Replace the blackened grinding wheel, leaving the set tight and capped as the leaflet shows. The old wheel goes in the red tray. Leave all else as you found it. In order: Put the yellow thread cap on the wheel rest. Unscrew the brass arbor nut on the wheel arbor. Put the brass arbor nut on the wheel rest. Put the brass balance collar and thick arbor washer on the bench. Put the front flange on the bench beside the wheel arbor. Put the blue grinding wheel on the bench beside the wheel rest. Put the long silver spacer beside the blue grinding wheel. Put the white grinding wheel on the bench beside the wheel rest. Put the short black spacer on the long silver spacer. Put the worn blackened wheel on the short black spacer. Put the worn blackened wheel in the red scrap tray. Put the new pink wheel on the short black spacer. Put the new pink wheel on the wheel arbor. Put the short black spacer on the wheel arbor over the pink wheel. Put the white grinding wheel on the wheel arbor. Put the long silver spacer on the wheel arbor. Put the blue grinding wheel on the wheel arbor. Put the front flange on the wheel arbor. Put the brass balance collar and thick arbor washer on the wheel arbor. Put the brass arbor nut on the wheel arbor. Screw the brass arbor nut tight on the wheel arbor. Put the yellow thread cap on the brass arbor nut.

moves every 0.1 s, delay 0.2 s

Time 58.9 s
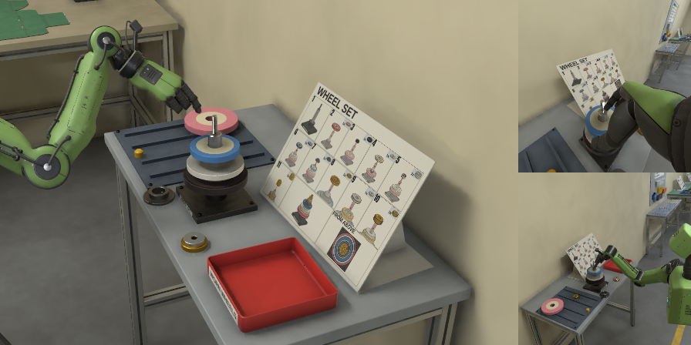C530 R463670623541582541575496434040t515509625i516584626m506544574r490541566e394688580

R522452491507502490500
R521481487507505490500
R519513486507506491500
R513539491504504494500
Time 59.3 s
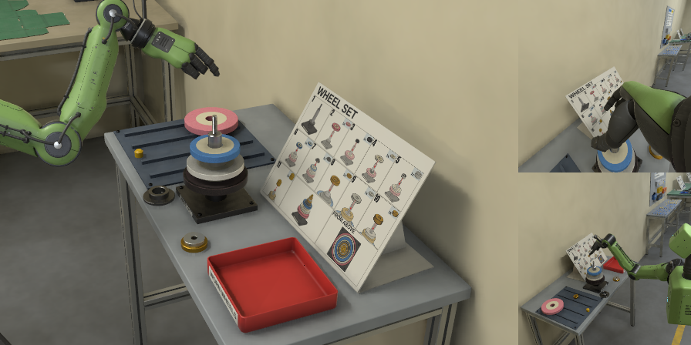C530 R473648621551572547574492433040t515509625i516584626m506544574r490541566e401676584

R506546496502502497500
R500538499
R499526500
R499513500
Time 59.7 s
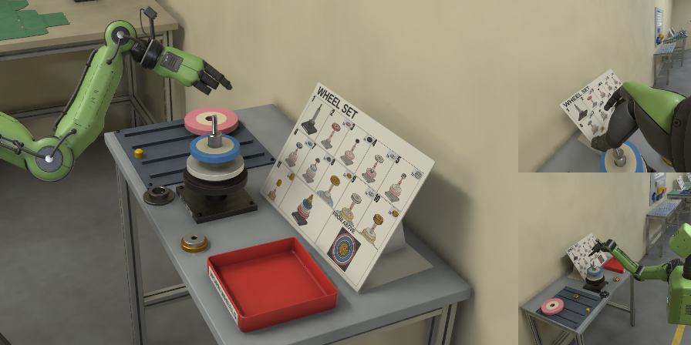C530 R480659618559565548569490428040t515509625i516584626m506544574r490541566e397683574

R500505500500500500500
hold
hold
Ri499501500
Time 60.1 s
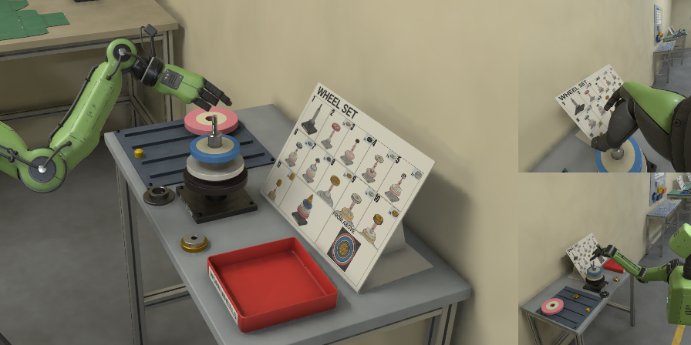C530 R479666617560564548569490428040t515509625i516584626m506544574r490541566e394686571

Rt500495500i500508499m500501505r500500501
Rt500480498i501523494m498512524r499501515
Rt500465491i504531490m497546540r497525542
Rt499463484i505535484m498577529r497561546
Rt499474484i505525486m500574508r498587520
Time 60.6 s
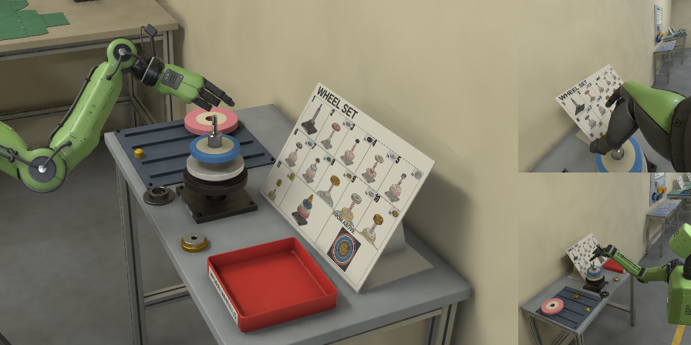C530 R479666617560564548569490428062t515497624i516599623m505549590r489540575e394686571

Rt500487489r500567497
hold
Ri500501499r501509494
R500501500t500504504i500495504m500496504r500496504
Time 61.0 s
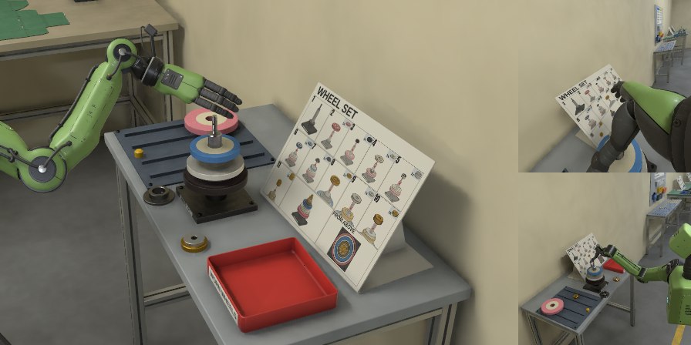C530 R479666618560564548569490428096t515464607i521630607m504629609r487626608e394686571

R500508500t500511509i500488510m500489509r500490509
R500517500500499500500t500506505i500498501m500499500r500495505
R500529500t501500500i500498502m500497502r500498501
R500536500500498500500t501500500i500496503m500496503r500497502
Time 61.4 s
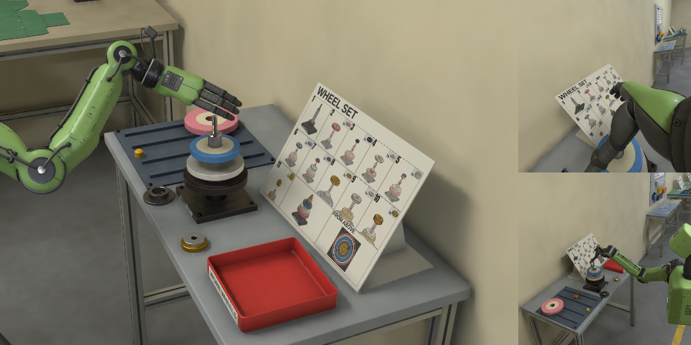C530 R479668618560564548569490428096t515470613i521623613m504624614r487623612e394687570

R499540500500497500500t500501501i500496504m500496504
R499540500500496500500t499503502i500495503m500496503
R500535500500497500500t499503502i500498501
R500527500500497500500t500503502
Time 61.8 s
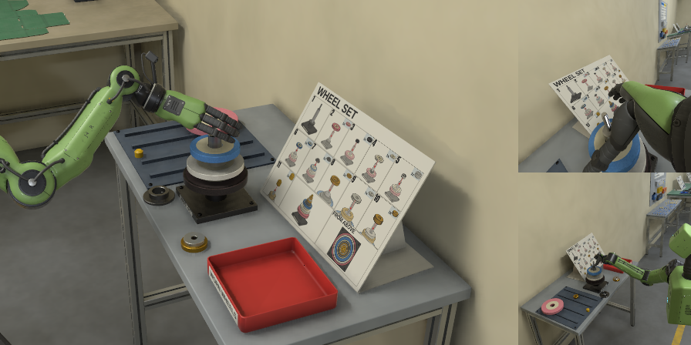C530 R479683618558564550571490430096t516471613i521620615m504621616r488620614e389692565

R500520500t500504502i500496502m500498501
R499515500500498500500t500501500i500500501m500499500
Rt500504502i500498501m500498501
R499503501t500499500i500502499m500501500
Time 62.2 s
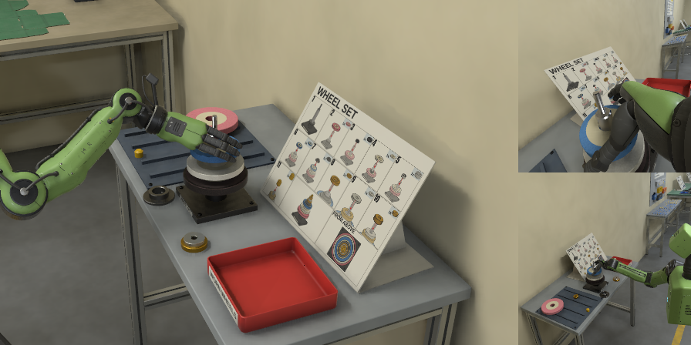C530 R479694617556564552574490433096t515476616i521617617m504619618r488619614e385696561

R500500501m500501500
hold
hold
hold
Rt500507504i500492505m500491505r500491505
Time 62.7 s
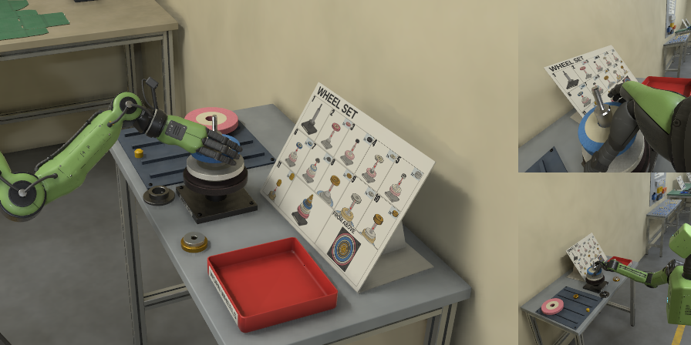C530 R479695618556564553574490434096t515475616i521618616m504619618r488619614e384696561

Rt500513507i500488507m500488507r500488507
Ri500488507m500488506r500488506
Ri500489505m500489504r500489503
Rt500508503i500499500m500499500r500498501
Rt500519505i500497500m500496500r500499501
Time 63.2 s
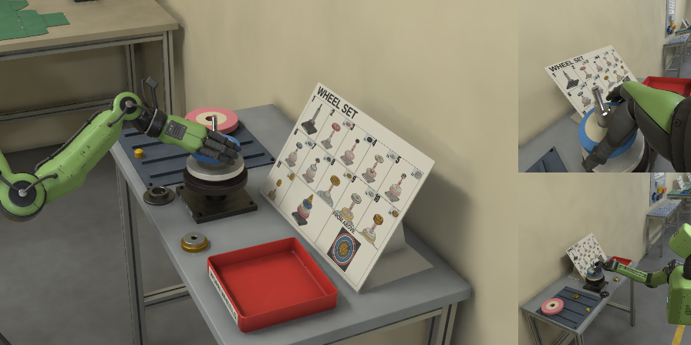C530 R479695618556564553574490434096t515483621i521608623m504610623r488608620e384696561

Rt500530506i499492501m500494500r500501501
Rt500531505i499490502m500491501r500497501
Rt500531505i500488503m500484503r501493502
Ri500490503m501482503r501491502
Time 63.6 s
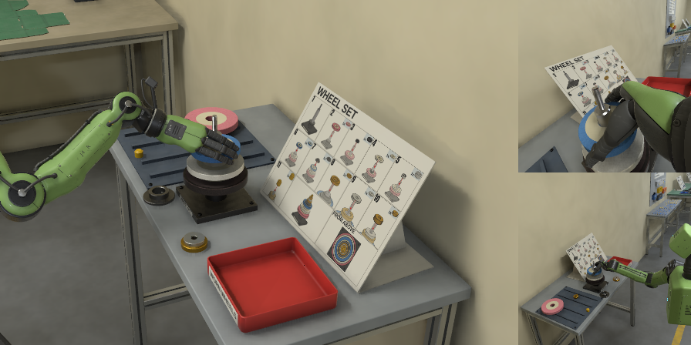C530 R479695618556564553574490434096t515487623i521602624m504612623r487609621e384696561

Rr501492502
Ri498497501r502493502
Rm501484503
hold
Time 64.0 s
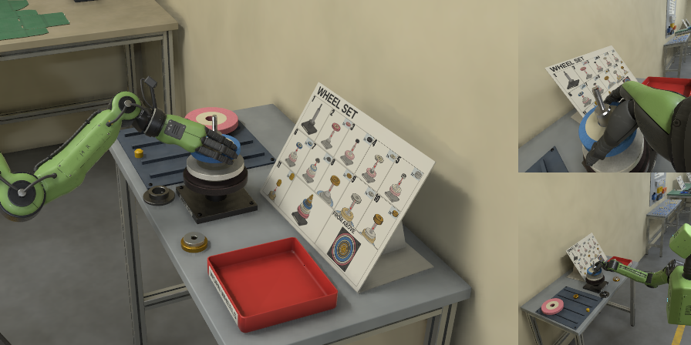C530 R479695618556564553574490434096t515487623i522595627m503611623r486608621e384696560

hold
R501497500501500500500
R500493500502501499500
R499489500t499530504i499499500m502483502r502492502
R499486500501501499500
R499482500501501499500
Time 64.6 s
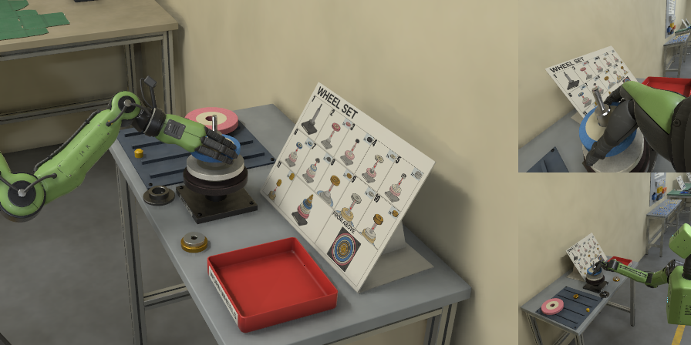C530 R479694618556563553574490434096t515488623i521595627m503612624r487608621e384696560

R500478500501502499500
R500472500500503500500
R500467501500503500500t498529504i499499500r502491502
R499463501500503500500
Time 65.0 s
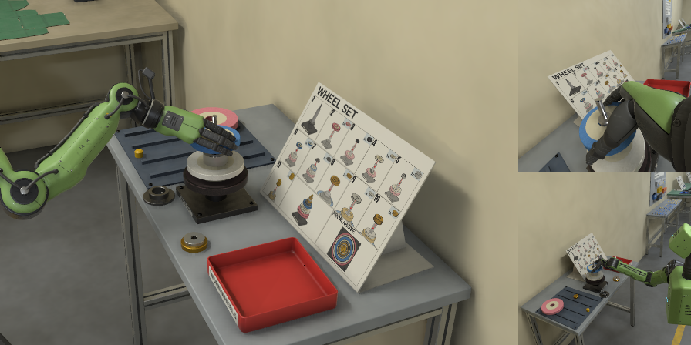C530 R478688618558562553573490432096t515488623i521595627m503612624r487609621e386694561

R499462501500502500500
R497460502500502500500
R494459506500500500500
R484466520500495499500t497528504m502481502r503489503
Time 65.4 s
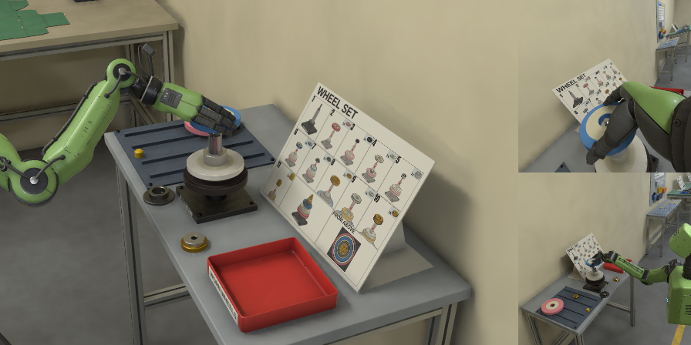C530 R478674618560562550570490429096t515489623i521595627m503612624r487609621e391690566

R474477534500490499500
R467493544500487500500
R464505547500485500500
R465515547500484500500
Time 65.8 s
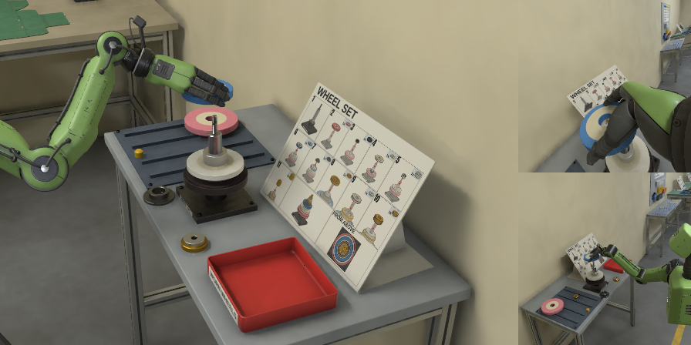C530 R473661625557562554574490433096t514489623i521595627m503612624r487609621e394688575

R466522544500484500500
R470533539500486500500
R475544532500487500500
R484553522500490500500
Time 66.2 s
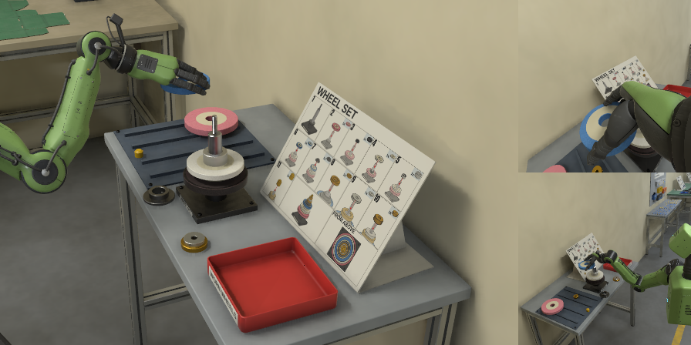C530 R458666645545562565586490450096t514488623i521595627m504612624r487609621e388696586

R490558513501492500500
R495561506500494500500
R498561502500495501500t499528504i498500500r502488503
R499558500500496501500
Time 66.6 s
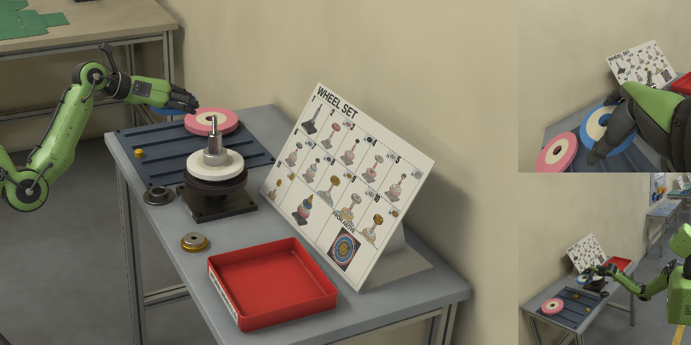C530 R451687655534562571593489464096t513488623i521595627m504612624r487609621e376708584

R499553499501496500500
R499540499500497500500
R499527499500498500500
R499512500
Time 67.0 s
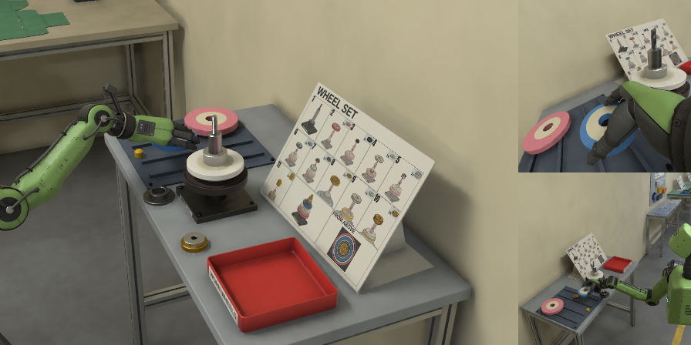C530 R450711655529562573595490470096t514489623i520595627m503612624r487609621e366714577

Rt500527504m502480503r503487503
hold
hold
hold
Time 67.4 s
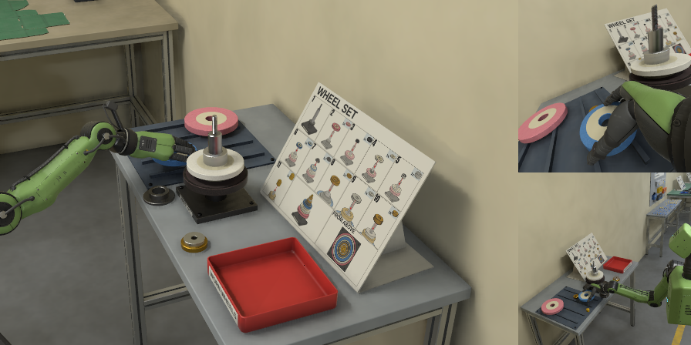C530 R450719655528562573596490472096t514489623i520595627m503612624r487609621e364715576

hold
R500498500
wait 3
R499502500501499499500t498526504r503486503
R499506499502499498500
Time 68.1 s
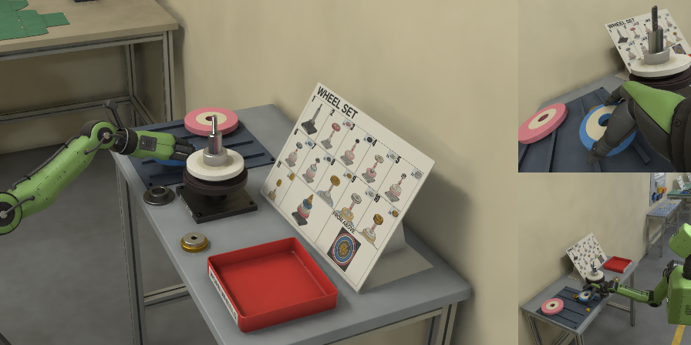C530 R450718655528562573596490472096t515489623i520595627m503612624r487609621e364715576

R499511499502499499500
R499512499502499499500
R499510500
R499507500
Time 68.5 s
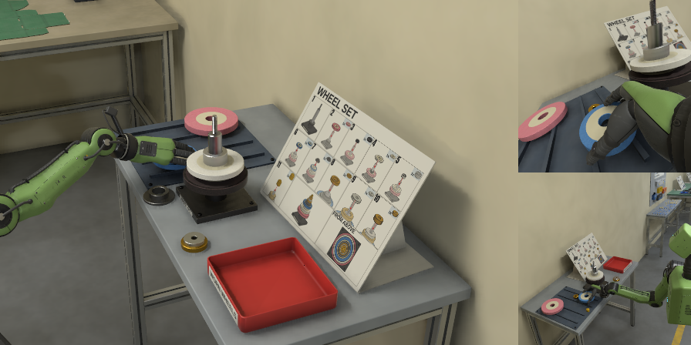C530 R450722655528560575596490473096t514488623i520595627m503612624r487609621e363716574

R499503500
hold
hold
R500500500
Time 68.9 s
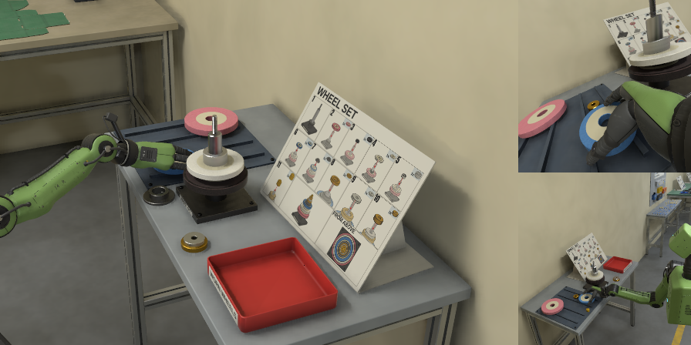C530 R450724655527559576596489474096t514488623i520595627m504612624r487608621e361716574

R500500500500500500500t498520504i499500500m502485502r502490503
Rt499506502i499500500m501495501r501497501
Rt500499500i500501500m500501500r500501500
Rt500499500i500503500m500502499r500502499
Rt500499500i500504500m500503498r500503498
Rt500498499i500504499m500504497r500504497
Rt500489494i500516493m500508492r501508494
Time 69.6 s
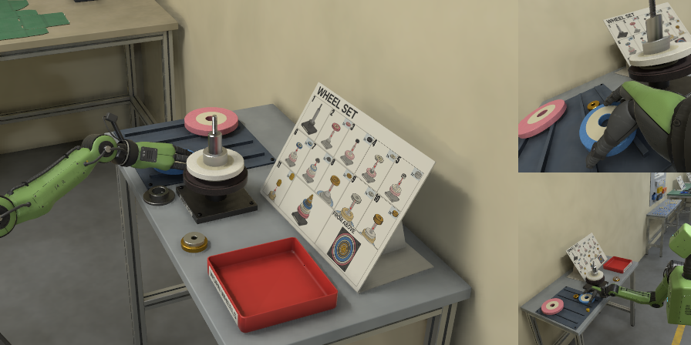C530 R450724655527559576596489474096t514485622i520596627m504614624r487610621e361716574

Rt500489493i500514493m500508492r501508494
Rt500493495i501513493m500503496r501505497
Rt500499499i501509494m500497502r500501499
Rt498500499
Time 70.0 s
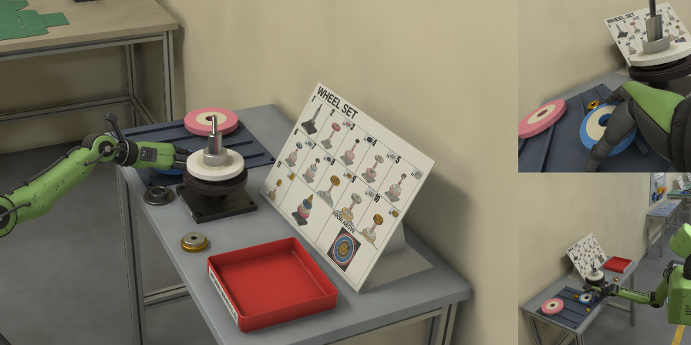C530 R450724655527559576596489474096t514476617i520608623m503621616r487618615e361716574

Rt501501500
R500499500
R500490500
R499478501500501500500
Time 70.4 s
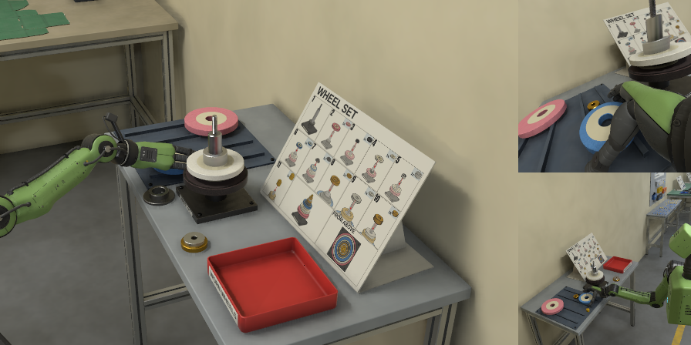C530 R450724655527559576596489474096t514475616i521617617m504618618r487619614e361716574

R499467501500502500500
R500462500500503500500
R500460500500503500500
R500459501500503500500
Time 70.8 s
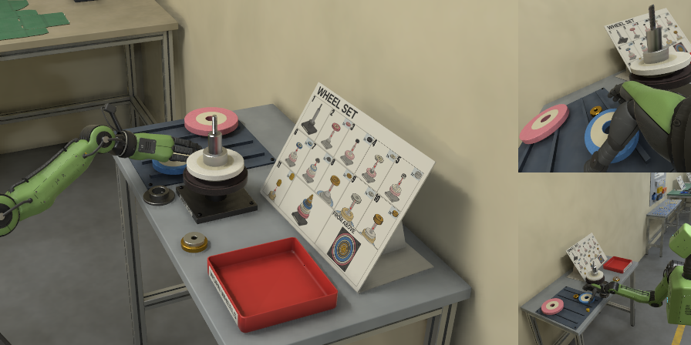C530 R450717655529559575595489472096t515476617i521617617m504618618r487619614e363715574

R501455501499504500500
R503451499499505500500
R509446495497506501500
R517443490495508502500
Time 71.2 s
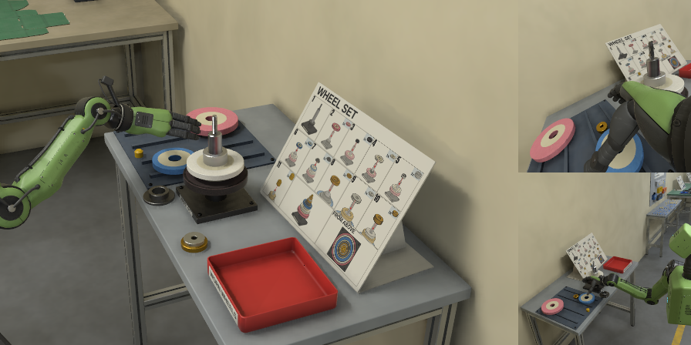C530 R450699655532559574594489467096t515476617i521617617m504618618r487619614e370712578

R525445482493510503500
R531452474492511505500
R535460465491513507500
R536466459491513508500
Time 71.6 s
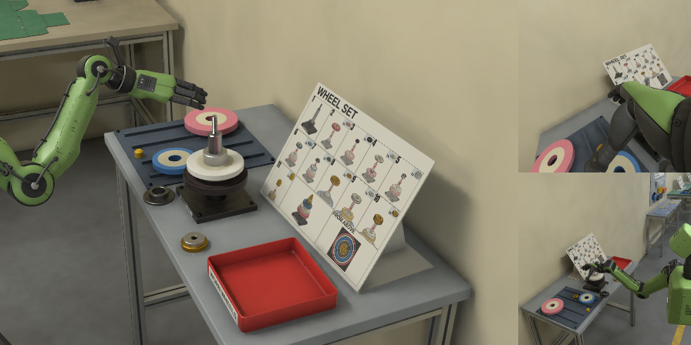C530 R457677651538564566590490458096t515476617i521617617m504618618r487619614e383701587

R533470453492514509500
R529474449493514510500
R522489450495514510500
R516505455496513509500
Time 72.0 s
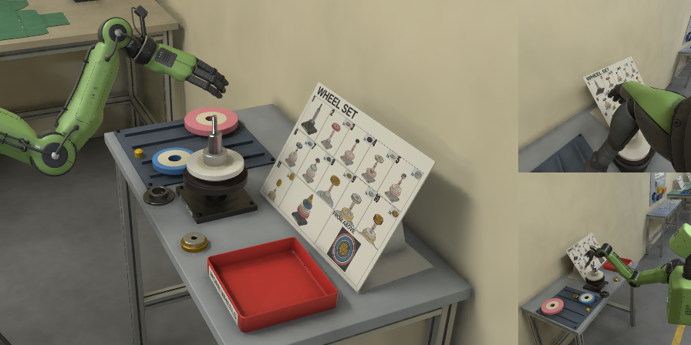C530 R471663634541576550582494443096t515476617i521617617m504618618r487619614e396684589

R509517471498510506500
R503520487
R500515497500502500500
R499506499
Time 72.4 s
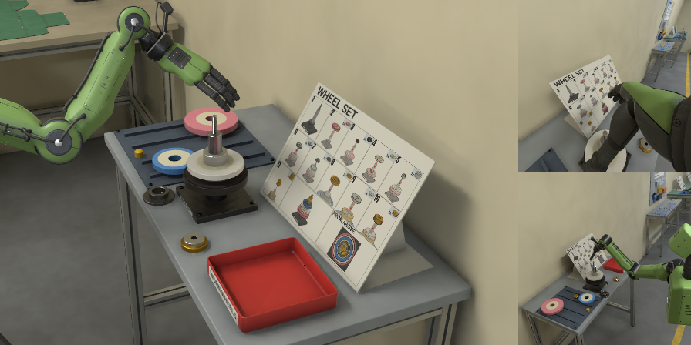C530 R478663617539584539571500429096t515476617i521617617m504618618r487619614e401676584

R499501499500500500500
R499500500
hold
Rt500501500i499499501m500493501r500498501
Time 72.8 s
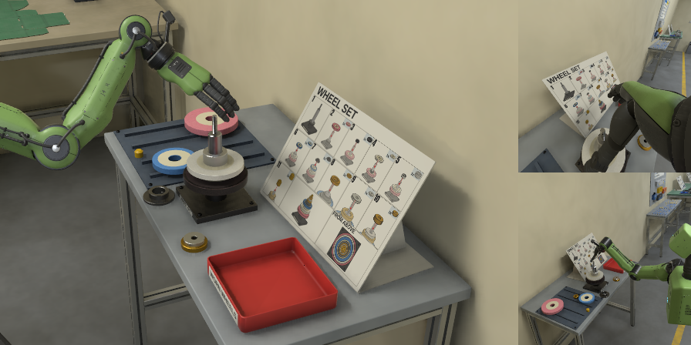C530 R478667616539584538570500428096t515476617i521617617m504618618r487619614e400678582

Rt500504503i497495504m500468500r499482503
R500500500t502508505i495491505m501436480r501439492
Rt502510505i495489505m502437459r502427464
Rt500508504m503462462r503447449
Rt498505502m502488476r502481462
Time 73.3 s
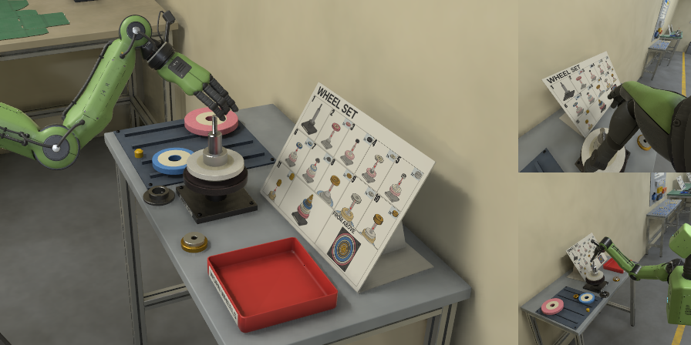C530 R478667616539584538570500428096t516480619i518613621m503582617r487593618e400678582

Rm501497491r501497488
Rm500499495r500500495
Rr500500497
Rt500504501i500496501m500500499
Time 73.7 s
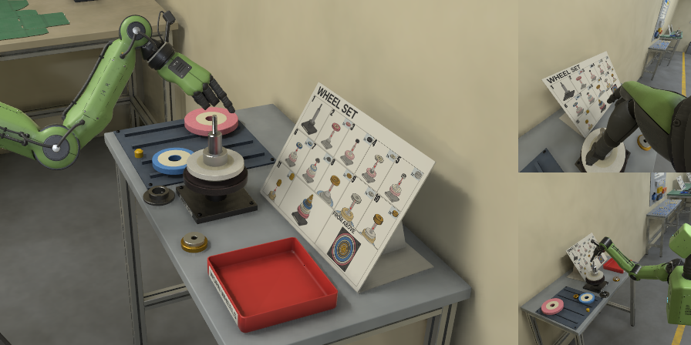C530 R478667616539584538570500428072t515488623i515606623m506544577r490540569e400678582

R500506500t500510501i500488502
R500516500500501500500t500509501
R500529500t500507501i500492501
R500538500500501500500t500505500i500496500
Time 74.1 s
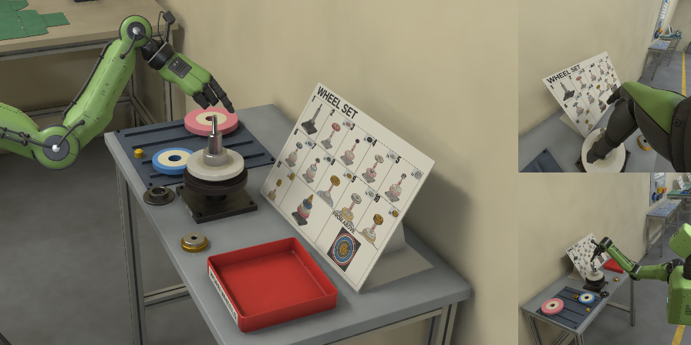C530 R478667616539584538570500428065t515492624i515601625m506544574r490540566e399679582

R500543500500501500500t500506501i500494501m500500499r500500499
R500544500t500500499i500499500m499500500r500500499
R500541500t500501500m499500500r501500500
R499535501500499500500m500500501r500500501
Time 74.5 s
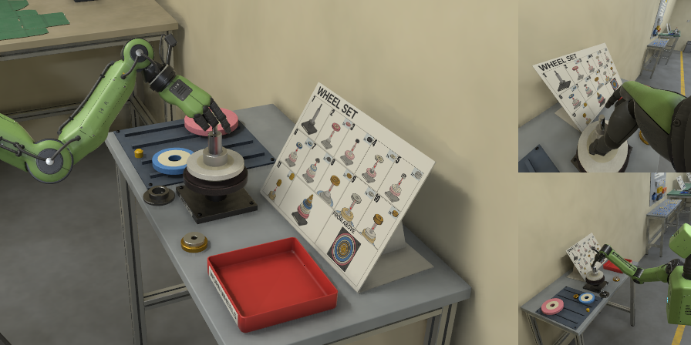C530 R478682616540584537568500427051t515501625i515591626m506544574r490540566e395686578

R499526501m501500500
R500519500
R500511500
hold
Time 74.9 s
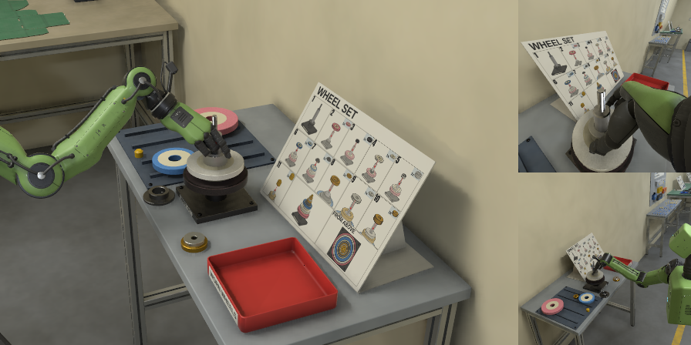C530 R478697616539584537569500428051t515502625i515592625m506544575r490540566e391692575

R500500500500500500500
R500500500
Ri500499500
Rt500509500i500490500
Rt500511500i500488500
Rt500511500i500489500
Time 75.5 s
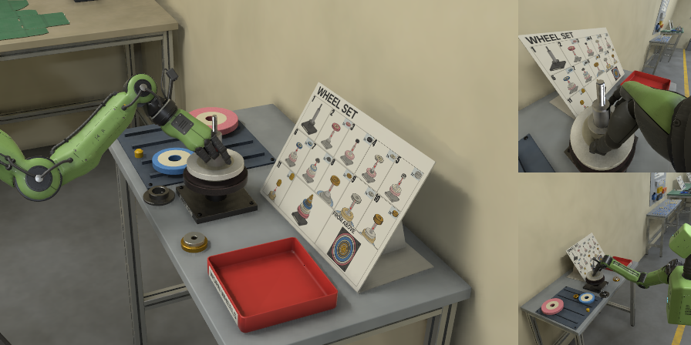C530 R478699616539584538569500428051t515502625i515591625m507544574r490540566e390693574

Rt500510500i500488500
Rt500504500i500500499
Ri501494499m500500499r500500499
Rt501511498i502487498m500500497r500500497
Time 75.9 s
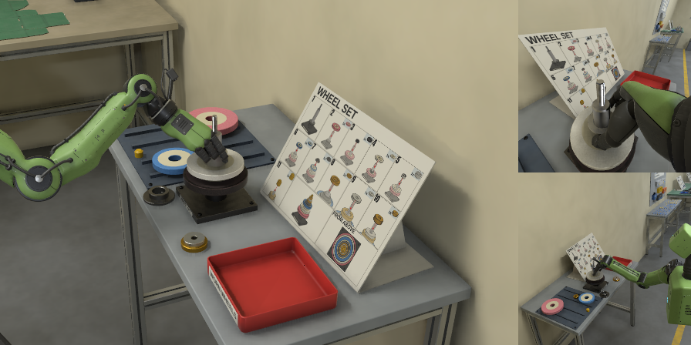C530 R478699616539584538569500428034t515513625i515579626m507544574r490540566e390693574

Rt501518497i502479497
R499496500t501519497m500500497r500500497
R499490500t501521497i502478496m500500497r500500497
R500480501m500500497r500500497
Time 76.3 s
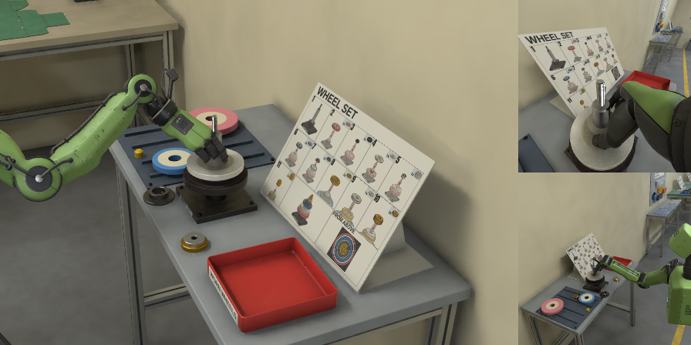C530 R478700616539584538569500428033t515513624i515578625m507544572r490540564e390693574

R500471501500501500500m500500497r500500497
R499465501i502479496m500500497r500500497
R499462500
R499460500m500500497r500501497
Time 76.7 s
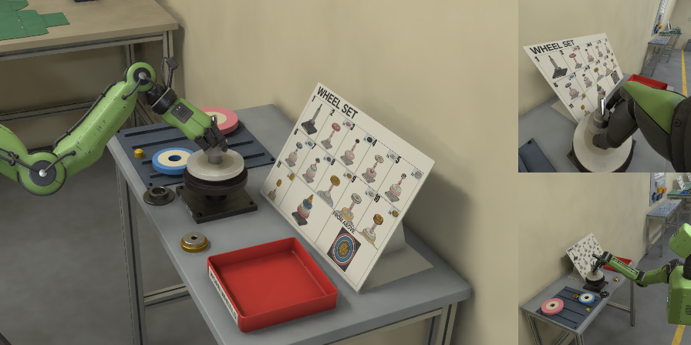C530 R478691616540584537568500427033t514513624i515578625m507544568r490540560e392691576

R499460500
R500460500500499500500
R500460501500498500500t503521497m500501498r500501499
R493466510500495500500
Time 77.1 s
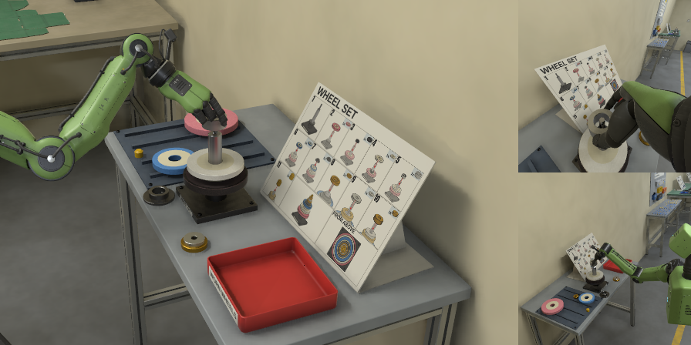C530 R478675616540584537568500427033t514513624i515578625m507544565r490541557e397684579

R483476522500492500500
R475498533500489500500
R472519538500489500500
R471534540500488500500
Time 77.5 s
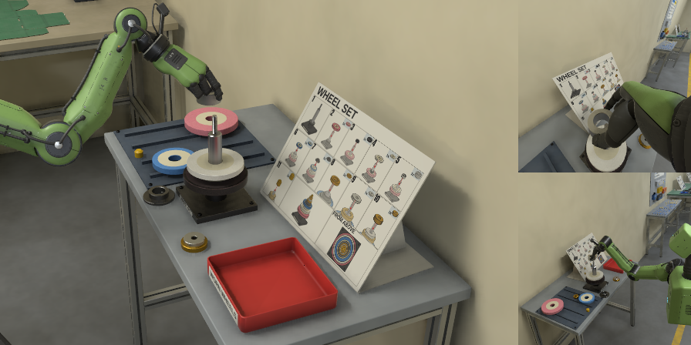C530 R474663622536584541574500433033t515513624i515578625m507545563r490542556e400678585

R472537540500487500500
R472539539500486500500
R474540538500486500500
R477545533500487500500
